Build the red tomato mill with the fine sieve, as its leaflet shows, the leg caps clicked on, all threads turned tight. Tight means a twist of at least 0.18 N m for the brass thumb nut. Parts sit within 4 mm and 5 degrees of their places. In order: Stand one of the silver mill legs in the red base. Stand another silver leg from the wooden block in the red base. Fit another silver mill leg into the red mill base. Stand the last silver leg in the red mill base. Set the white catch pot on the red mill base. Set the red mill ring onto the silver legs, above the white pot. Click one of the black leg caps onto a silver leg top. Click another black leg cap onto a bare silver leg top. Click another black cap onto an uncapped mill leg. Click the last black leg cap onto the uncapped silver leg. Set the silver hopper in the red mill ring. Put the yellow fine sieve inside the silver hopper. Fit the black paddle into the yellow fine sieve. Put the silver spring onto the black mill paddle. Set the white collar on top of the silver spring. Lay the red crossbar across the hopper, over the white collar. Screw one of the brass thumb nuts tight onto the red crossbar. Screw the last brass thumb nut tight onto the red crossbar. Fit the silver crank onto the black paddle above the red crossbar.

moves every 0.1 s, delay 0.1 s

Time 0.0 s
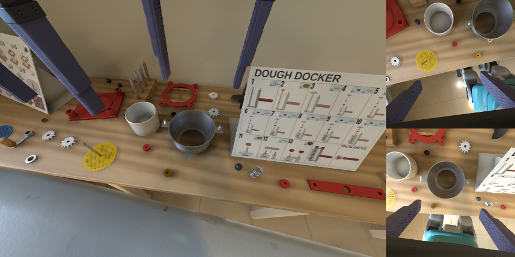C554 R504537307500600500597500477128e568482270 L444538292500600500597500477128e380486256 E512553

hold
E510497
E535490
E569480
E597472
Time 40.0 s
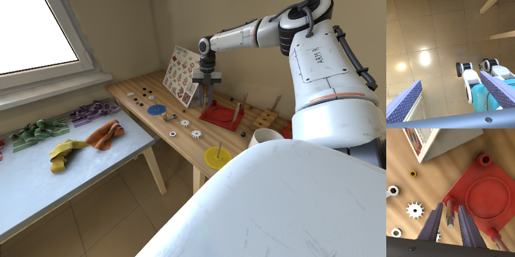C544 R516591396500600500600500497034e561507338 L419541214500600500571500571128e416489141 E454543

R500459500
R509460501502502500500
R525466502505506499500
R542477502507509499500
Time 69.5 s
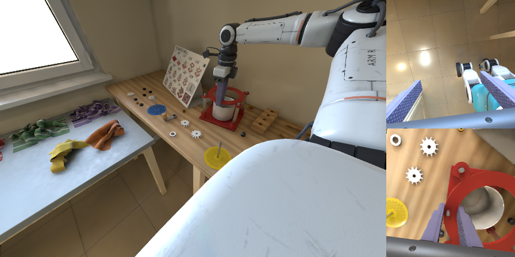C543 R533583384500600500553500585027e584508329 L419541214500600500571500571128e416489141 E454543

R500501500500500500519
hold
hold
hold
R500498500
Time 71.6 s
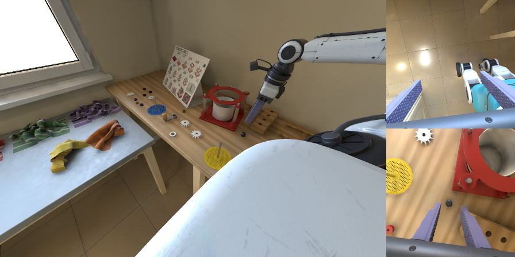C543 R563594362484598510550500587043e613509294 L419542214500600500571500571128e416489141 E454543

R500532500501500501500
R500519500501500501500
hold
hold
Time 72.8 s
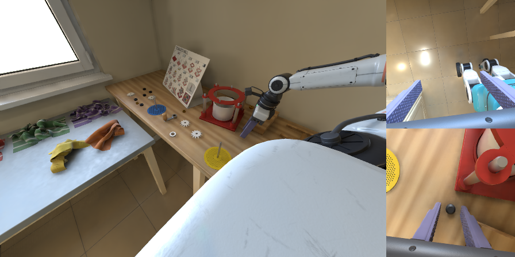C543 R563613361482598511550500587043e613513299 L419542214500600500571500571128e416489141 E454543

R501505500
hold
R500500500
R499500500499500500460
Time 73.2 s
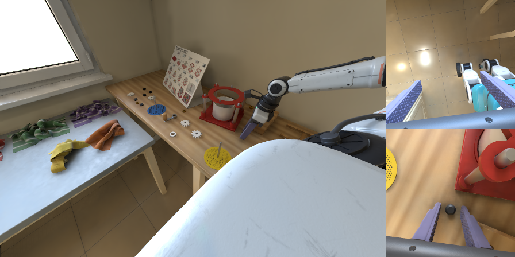C543 R563614361482598511550499587043e613513299 L419542214500600500571500571128e416489141 E454543

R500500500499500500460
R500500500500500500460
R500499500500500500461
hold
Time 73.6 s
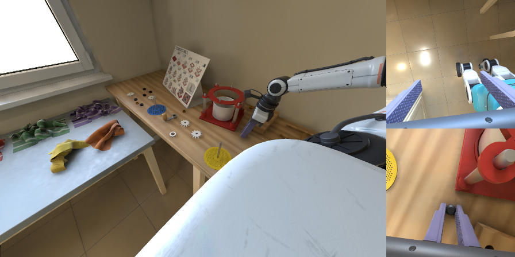C543 R563614361482598510550500587021e612513300 L419542214500600500571500571128e416489141 E454543

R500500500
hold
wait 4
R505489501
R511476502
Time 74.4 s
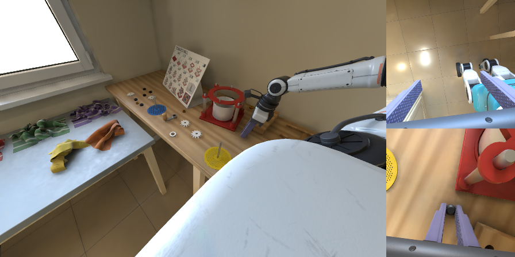C544 R564612361482598510550500587020e613513298 L419542214500600500571500571128e416489140 E454543

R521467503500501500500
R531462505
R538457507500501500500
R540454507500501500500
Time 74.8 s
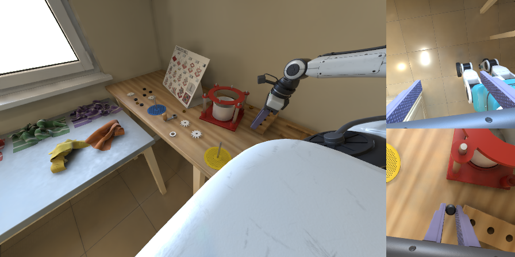C543 R576596363482598511551500586021e615509289 L419542214500600500571500571128e416489141 E454543

R541454507
R540454507500501499500
R538457507
R534462506499501500500
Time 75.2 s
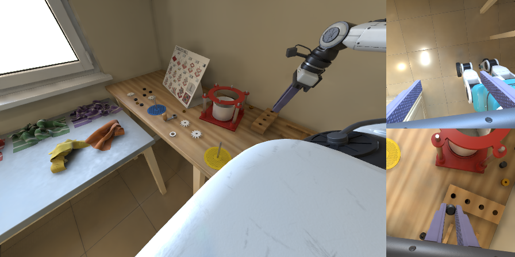C543 R594575366483598511552500585020e615507284 L419542214500600500571500571128e416489141 E454543

R528470505
R520478504500501499500
R511488502
hold
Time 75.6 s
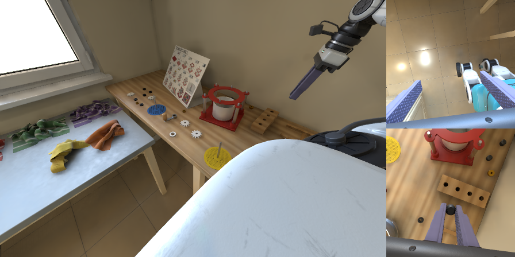C543 R603565368483598511553500585020e615506286 L419542214500600500571500571128e416489141 E454543

R500500500
hold
B501500500
B508500500
B520500499
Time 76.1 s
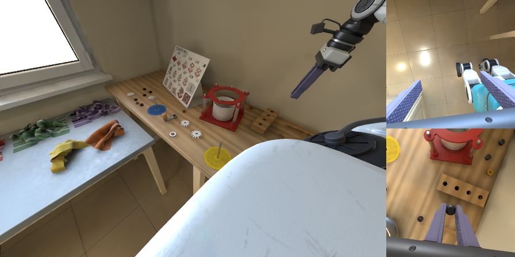C543 R603565368483598511553500585020e614506286 L419541214500600500571500571128e416489141 E454543

B534500499
B546500499
B554500499
B558500499
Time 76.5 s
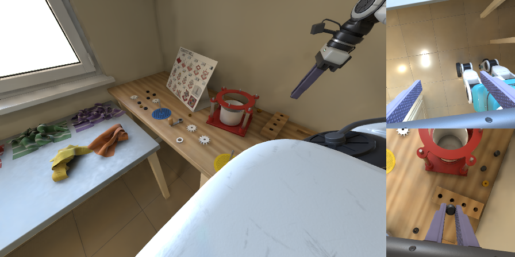C543 R603565368483598511553500585020e614506285 L419542214500600500571500571128e416489141 E454543

B558500499
B554500498
B547500498
B536500499
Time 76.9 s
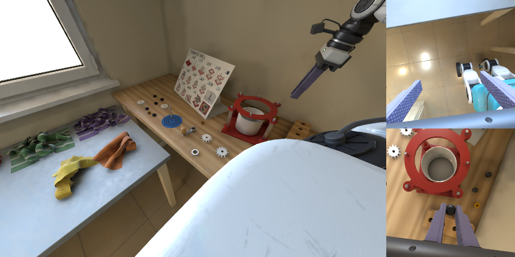C544 R603565368483598511553500585020e615506285 L419542214500600500571500571128e416489140 E454543

B522500500
B508500500
hold
hold
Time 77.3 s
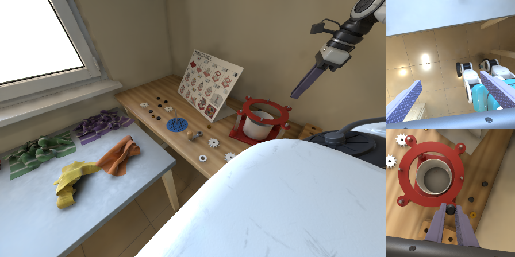C543 R603565368483598511553500585020e614506286 L419542214500600500571500571128e416489141 E454543

hold
hold
hold
hold
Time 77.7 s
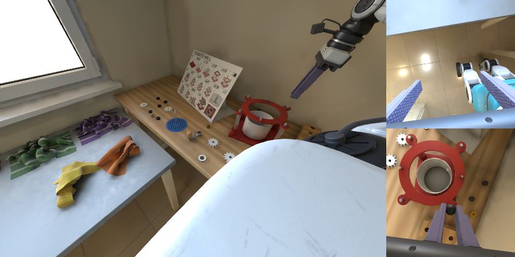C543 R603565368483598511553500585020e615506285 L419542214500600500571500571128e416489141 E454543

R497510503
R494518505500499500500
R495513504
hold
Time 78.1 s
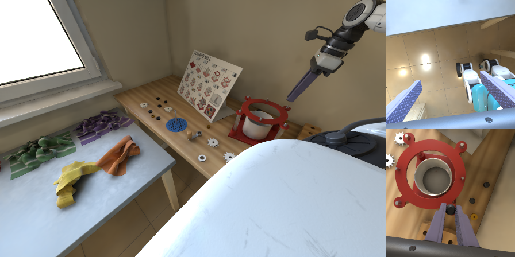C544 R601570369483598511552500585020e615507287 L419541214500600500571500571128e416489140 E454543

R500500500
hold
R501502500
R507507499
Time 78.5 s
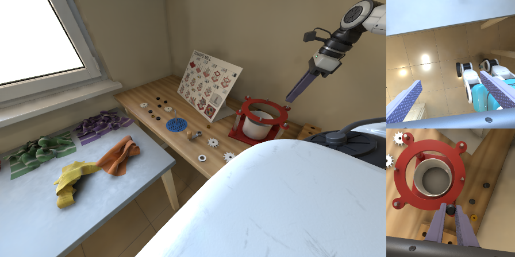C543 R601570369483598511552500585020e615508287 L419542214500600500571500571128e416489141 E454543

R511512499
R508513500500500501500
R503511500
R501509500
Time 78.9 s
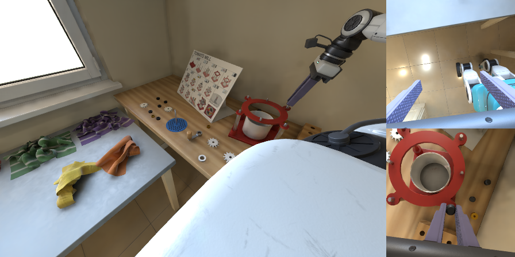C543 R605575369482598511552500585020e616510286 L419541214500600500571500571128e416489141 E454543

R500508500
R500509500
R500510500
R500511500
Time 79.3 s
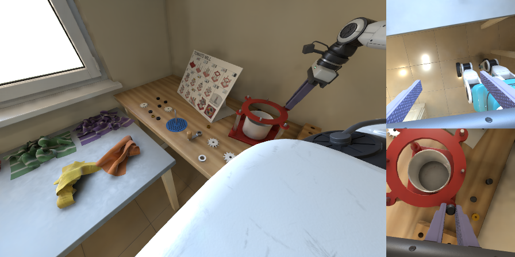C543 R605578369482598511552500585020e616511287 L419542214500600500571500571128e416489141 E454543

R500514499
R500515500
hold
hold
R500507500499500499500
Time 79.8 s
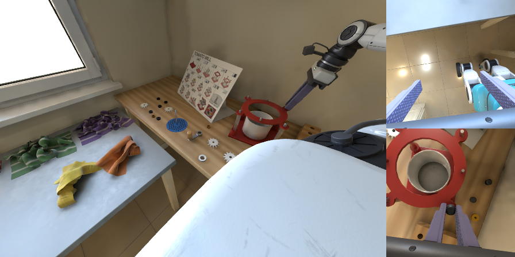C543 R605579370482597512552499585020e617511287 L419542214500600500571500571128e417489141 E454543

R500501500500500500522
R500500500
hold
hold
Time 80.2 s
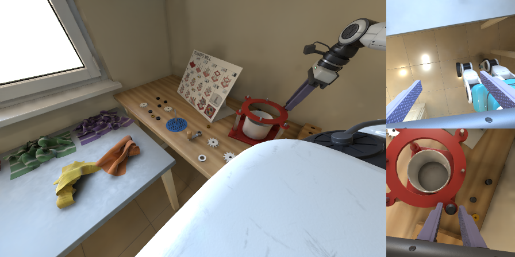C543 R605579369482598512552499585042e617511285 L419541214500600500571500571128e416489141 E454543

R500497500
R501485501500504499500
R501473502499509499500
R502471505498517498500e492482503
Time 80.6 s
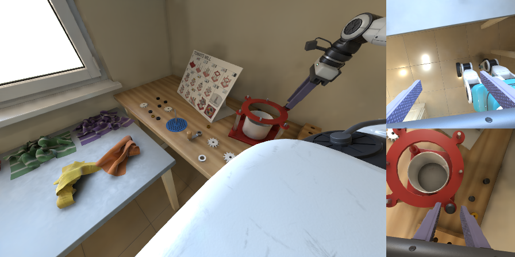C543 R605572369483598513558499582042e616509285 L419541214500600500571500571128e416489141 E454543

R503477510498525497500e489479508
R505488518497529497500e487484516
R506499524497529498500e487492525
R507512529496528499500e487500532
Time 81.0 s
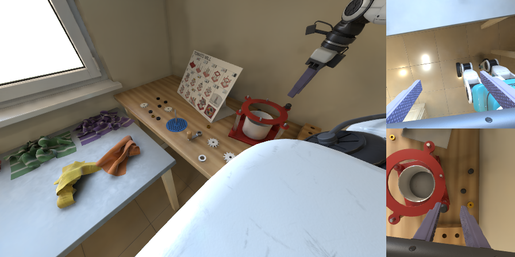C543 R607566376493599513586499551042e611502292 L419541214500600500571500571128e416489141 E454543

R508523532496528499500
R507533528496529499500
R505538522497529499500
R504537514497529499500
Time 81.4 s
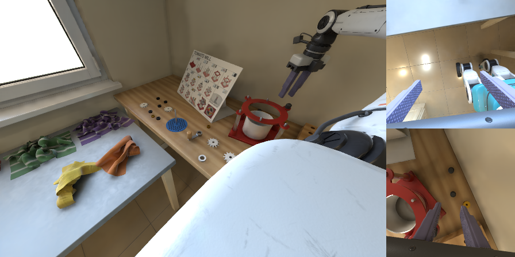C544 R610580388499600508600500510042e605507308 L419541214500600500571500571128e416489140 E454543

R502535508497528499500
R501537504496528500500
R501539503497528501500
R500535501497524501500
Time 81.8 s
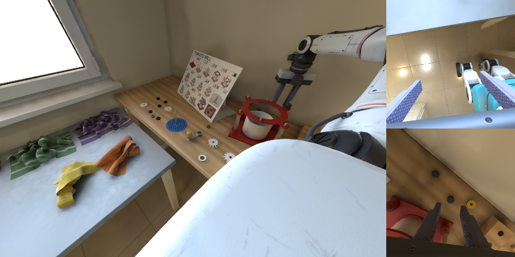C543 R611596391501600502594500466042e603515316 L419541214500600500571500571128e416489141 E454543

R500528499498518501500
R500515499499510501500
R499504500
hold
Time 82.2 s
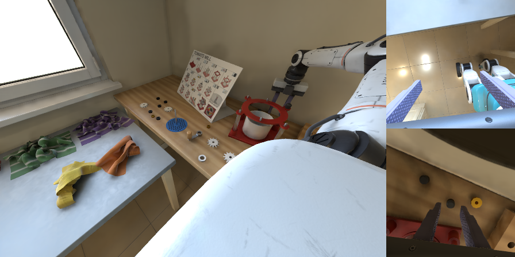C543 R611604391500600500587500451042e602519318 L419541214500600500571500571128e416489141 E454543

hold
R501510500
R501519500
R500521501
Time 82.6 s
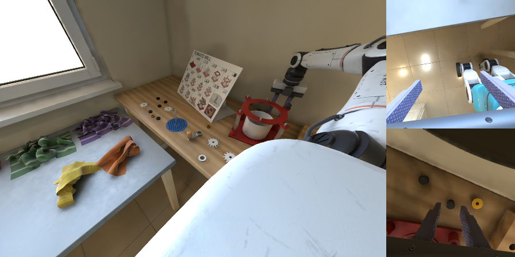C543 R611608391500600500587500451042e602520319 L419541214500600500571500571128e416489141 E454543

R500518500
R500514500
R500510500
hold
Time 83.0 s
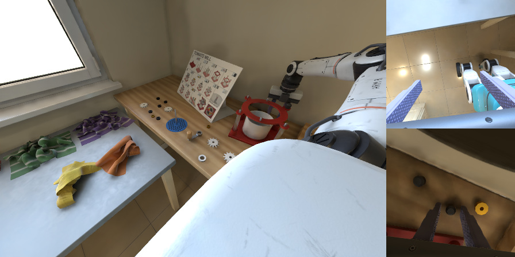C543 R611615391500600500587500451042e602523320 L419541214500600500571500571128e416489141 E454543

hold
R500500500500500499460
R500500500500500499460
R500500500500500500460
